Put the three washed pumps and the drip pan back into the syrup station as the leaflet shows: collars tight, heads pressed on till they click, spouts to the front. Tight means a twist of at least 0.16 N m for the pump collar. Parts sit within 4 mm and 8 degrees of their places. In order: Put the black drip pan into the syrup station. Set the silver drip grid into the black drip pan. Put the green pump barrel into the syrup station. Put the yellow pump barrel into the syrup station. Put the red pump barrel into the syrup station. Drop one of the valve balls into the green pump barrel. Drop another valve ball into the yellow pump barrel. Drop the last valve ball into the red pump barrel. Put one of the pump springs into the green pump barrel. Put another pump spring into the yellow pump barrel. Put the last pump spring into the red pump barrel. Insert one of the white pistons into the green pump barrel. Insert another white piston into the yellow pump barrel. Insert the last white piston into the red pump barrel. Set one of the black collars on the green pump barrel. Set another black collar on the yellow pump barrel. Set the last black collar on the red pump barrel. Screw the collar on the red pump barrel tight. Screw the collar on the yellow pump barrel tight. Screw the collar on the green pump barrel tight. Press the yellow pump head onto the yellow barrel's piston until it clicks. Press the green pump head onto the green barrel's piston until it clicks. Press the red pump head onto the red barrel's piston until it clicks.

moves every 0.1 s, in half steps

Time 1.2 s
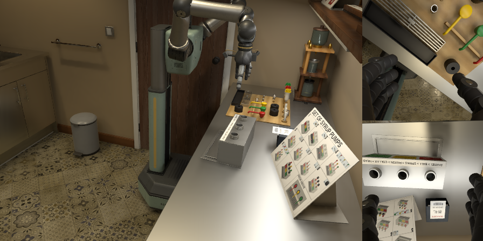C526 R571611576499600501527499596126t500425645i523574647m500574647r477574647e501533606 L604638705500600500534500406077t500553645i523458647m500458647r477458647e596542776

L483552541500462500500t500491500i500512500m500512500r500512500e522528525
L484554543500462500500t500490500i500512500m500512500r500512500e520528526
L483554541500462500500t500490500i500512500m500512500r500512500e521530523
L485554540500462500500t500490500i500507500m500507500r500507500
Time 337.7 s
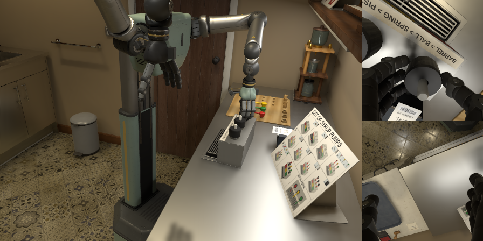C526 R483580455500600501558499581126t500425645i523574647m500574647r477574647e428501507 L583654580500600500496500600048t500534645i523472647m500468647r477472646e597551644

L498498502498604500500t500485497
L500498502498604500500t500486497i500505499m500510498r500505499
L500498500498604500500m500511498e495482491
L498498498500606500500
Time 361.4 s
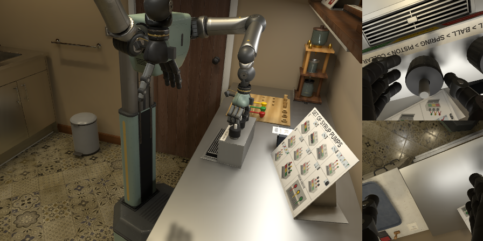C526 R483580455500600501558499581126t500425645i523574647m500574647r477574647e428501507 L573653556500600500562500578063t500541645i523461647m500460647r477461646e590553622

L499498504500398500500e500504498
L498498502500396500500e497496496
L498500502500396500500
L500498502500402500500e502514500
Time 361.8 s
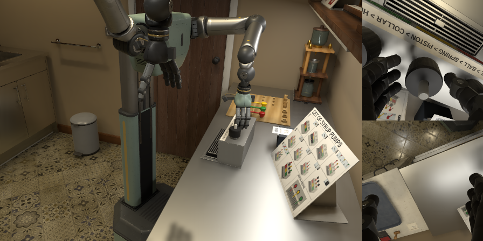C526 R483580455500600501558499581126t500425645i523574647m500574647r477574647e428501507 L573653556500600500489500599063t500541645i523461647m500460647r477461646e590553622

L501500504500440500500
L499498504500480500500
hold
hold
Lt500498500i500502500m500502500r500502500
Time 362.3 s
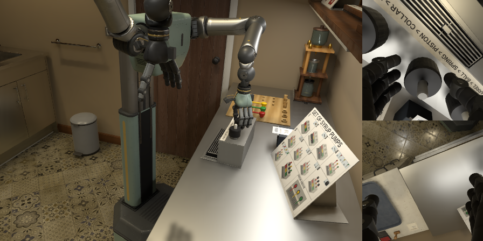C526 R483580455500600501558499581126t500425645i523574647m500574647r477574647e428501507 L573653556500600500472500596063t500541645i523461647m500460647r477461646e591554622

L500500502500502500500t500495500i500505500m500505500r500505500
L500500502500506500500t500491500i500509500m500508500r500509500
L499498504500512500500t500489500i500511500m500511500r500511500
L499498504498528500500t500499500i500501500m500501500r500501500
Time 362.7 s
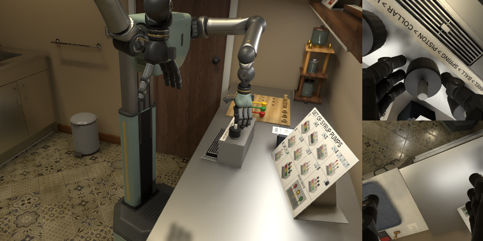C526 R483580455500600501558499581126t500425645i523574647m500574647r477574647e428501507 L573653557500600500479500598048t500534645i523470647m500468647r477470646e591554622

L500498502498546500500t500496499i500500499m500501499r500500499
L500498502500572500500t500492498i500501499m500502499r500501499
L500498502500594500500t500488497i500505499m500505499r500504499e490474489
L500498502500604500500
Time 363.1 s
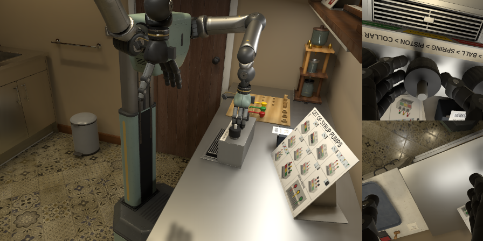C526 R483579455500600501558499581126t500425645i523574647m500574647r477574647e428501507 L573654557500600500537500593048t500533644i523471646m500468646r477471645e590551621

L500498500498606500500t500487497i500505499m500508499r500505500
L500498498498606500500t500487498i500504500r500505500e488474489
L500498498498606500500
L498498498498604500500i500502500m500509499
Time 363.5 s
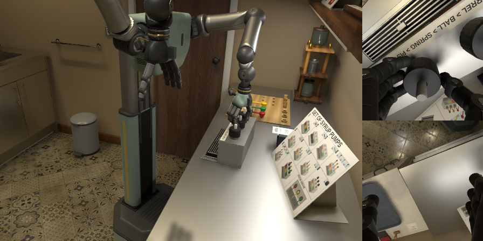C526 R484579455500600501558499581126t500425645i523574647m500574647r477574647e428501507 L573654557500600500592500539047t500532645i523475646m500467646r477474646e588545620

L497498496498604500500e484472486
L496498497500606500500
L494498497498608500500
L494498499498606500500
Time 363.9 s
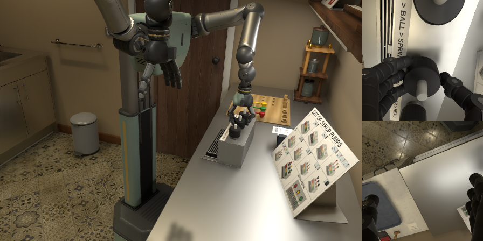C526 R484580455500600501558499581126t500425645i523574647m500574647r477574647e428501507 L574654557500600500592500462047t500532645i523476646m500467647r477474646e585539618

L494498499498606500500e491490491
L492498499500606500500e497504494
L492498499500604502500e499506496
L492500501498606502500e500502498
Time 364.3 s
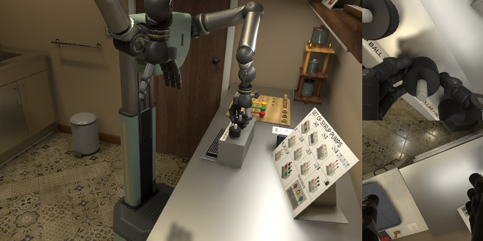C526 R484580455500600501558499581126t500425645i523574647m500574647r477574647e428501507 L574654556500600500538500407047t500531645i523476646m500467647r477474646e584538617

L492500501498608502500e497498496
L492498503500606500500e502508498
L492498503500606500500
L493500505498606502500e500502498
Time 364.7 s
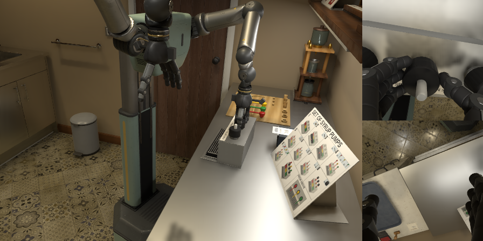C526 R483580454500600501558499581126t500425645i523574647m500574647r477574647e428501507 L574654556501600500460500408047t500531645i523476646m500466647r477473646e583537617

L493500505498606502500m500511498r500504499e502504500
L493500507500606500500e502506500
L495500507500604500500e497502496
L497500506500606502500e500502498
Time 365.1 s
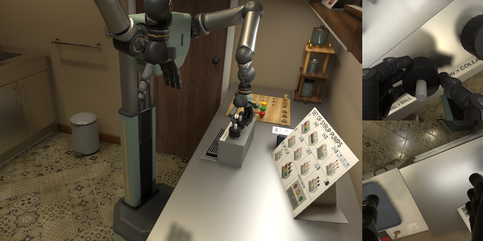C526 R483580455500600501558499581126t500425645i523574647m500574647r477574647e428501507 L573654556500600500407500464047t500531645i523476646m500466647r477473646e583537617

L497500506500600502500
L497500506500560500500
L499498506500522500500
hold
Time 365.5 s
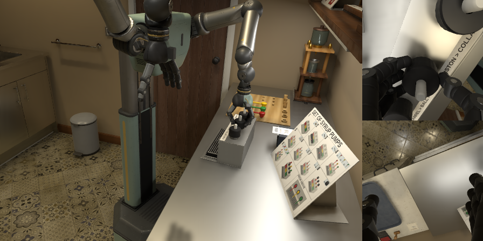C526 R483580455500600501558499581126t500425645i523574647m500574647r477574647e428501507 L573654556500600500400500501047t500531645i523476646m500466647r477473646e582536616

hold
Lt500492498m500509498r500503499
L499498506500496500500t500497500m500503500r500501500
Lt500501500i500499500m500499500r500499500
L499498506500494500500
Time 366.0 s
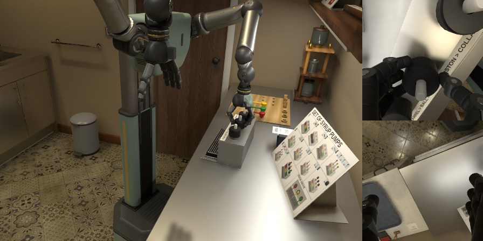C526 R483580455500600501558499581126t500425645i523574647m500574647r477574647e428501507 L573654556500600500400500500049t500532645i523476646m500465647r477472646e582536616

L499500506500492500500t500501500i500498500m500499500r500499500
L501500504500488500500t500501500r500499500
L500498502500470500500t500503500i500496500m500497500r500497500
L500498502500450500500t500507500i500491500m500494500r500492500
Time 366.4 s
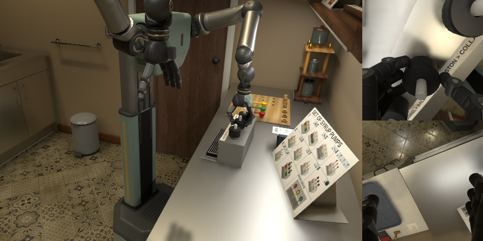C526 R483580455500600501558499581126t500425645i523574647m500574647r477574647e428501507 L573654556500600500401501488052t500533645i523473646m500464647r477471646e583537616

L498500502498426500500t500509500i500488501m500493500r500490501
L499500504500406500500t500507500i500490501m500496500
L499498504500396500500t500504500r500495500
L498498502500396500500m500501500
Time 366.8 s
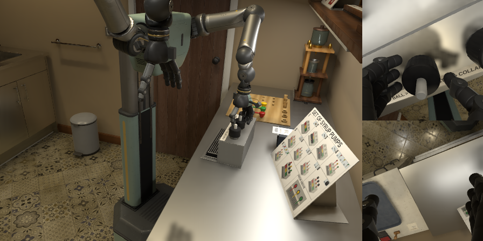C526 R484580455500600501558499581126t500425645i523574647m500574647r477574647e428501507 L573654557500600500429500430065t500541645i523462647m500458647r477462647e586543619

L500498502500394500500m500502500
L500498502500394500500
L500498502500396500500
L498500502500394500500e506524503
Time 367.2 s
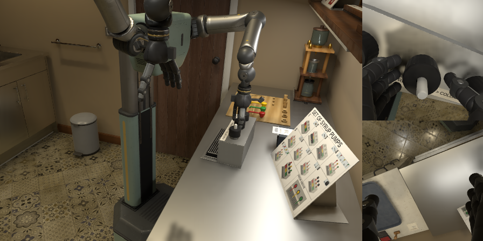C526 R483580455500600501558499581126t500425645i523574647m500574647r477574647e428501507 L573654556500600500500500400063t500541645i523461647m500460647r477461646e589549621

L498498502500396500500
L499498504500394500500
L499498504500396500500e502520498
L498500502502396500500e497502492
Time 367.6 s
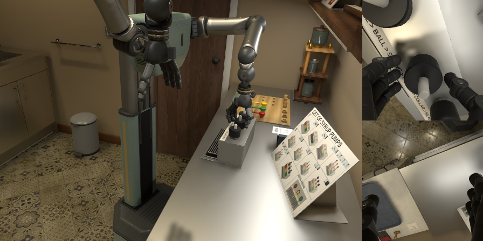C526 R483580455500600501558499581126t500425645i523574647m500574647r477574647e428501507 L573654557500600500571500430063t500541645i523461647m500460647r477461646e591554622

L498498502500396500500
L500498502500394500500e497498496
L501500504500396500500
L498498502500396500500e497500494
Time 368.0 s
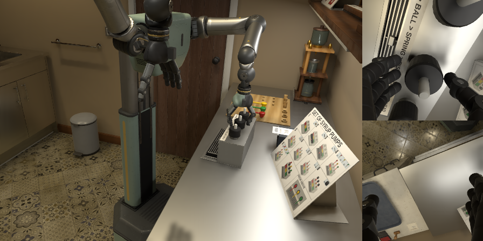C526 R483580455500600501558499581126t500425645i523574647m500574647r477574647e428501507 L573654556500600500600500501063t500541645i523461647m500460647r477461646e591554622

L499498504500396500500e497494496
L500498502500396500500e497502494
L499500504500394500500e497502494
L499498504500396500500
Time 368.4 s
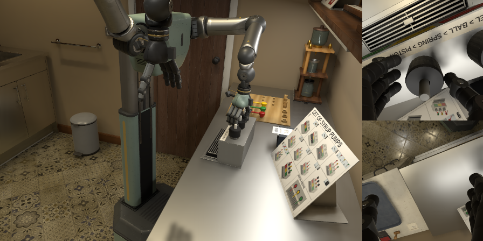C526 R483580455500600501558499581126t500425645i523574647m500574647r477574647e428501507 L573654556500600500570500572063t500541645i523461647m500460647r477461646e590553622

L501498504500396500500e497496496
L501500504500394502500
L498498502500394500500e500502498
L499498504500400500500e497496496
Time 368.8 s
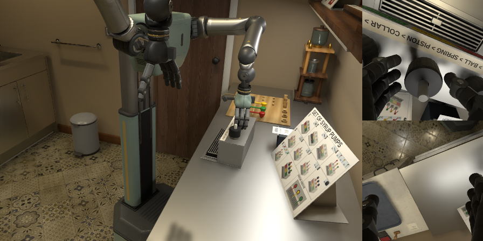C526 R483580455500600501558499581126t500425645i523574647m500574647r477574647e428501507 L573654557500600500498500600063t500541645i523461647m500460647r477461646e591554622

L498496502500440500500
L498498502500478500500
hold
hold
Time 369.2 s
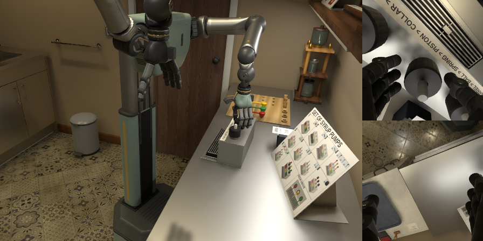C526 R483580455500600501558499581126t500425645i523574647m500574647r477574647e428501507 L573654556500600500471500596063t500541645i523461647m500460647r477461646e590553622

L501500504500502500500t500498500i500502500m500502500r500502500
L501500504500504500500t500495500i500505500m500505500r500505500
L500498502498506500500t500491500i500509500m500508500r500509500
L498498502498510500500t500489500i500511500m500510500r500511500
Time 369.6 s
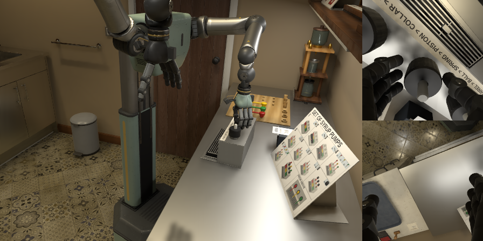C526 R483580455500600501558499581126t500425645i523574647m500574647r477574647e428501507 L573654556500600500473500596056t500538645i523465647m500464647r477465647e591553622

L499498504500528500500t500498500i500501500m500501500r500501500
L501498504500548500500t500496499i500500499m500501499r500500499
L500498502500572500500t500492498i500501499m500503499r500501499e493480493
L500500502500594500500t500488497i500505499m500506499r500504499
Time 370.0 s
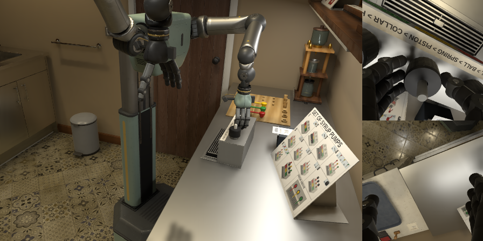C526 R483580455500600501558499581126t500425645i523574647m500574647r477574647e428501507 L573654557500600500508500600049t500534645i523469646m500467647r477469646e590551621

L500500502498604500500m500505499e488472489
L498498500498604500500t500487497i500506499m500508498r500506499
L498498498498606500500m500509499r500505500
L498498498498606500500t500487498
